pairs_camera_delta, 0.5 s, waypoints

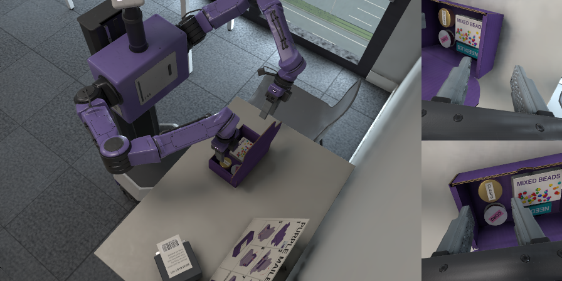R 54 42 1293, 5 48 87, 63 -69 34, 52. L 212 -103 1347, -33 78 53, 56 -30 78, 55. Base. Camera 1230, 1 -52 -86

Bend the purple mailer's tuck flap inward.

R: position x=-39 y=+28 z=-9 rotation rx=+13.5 ry=+19.7 rz=-14.7 | L: position x=-84 y=+43 z=-152 rotation rx=+15.1 ry=+13.8 rz=-9.4 | base forward=+0 left=+0 turn_left=+0.0
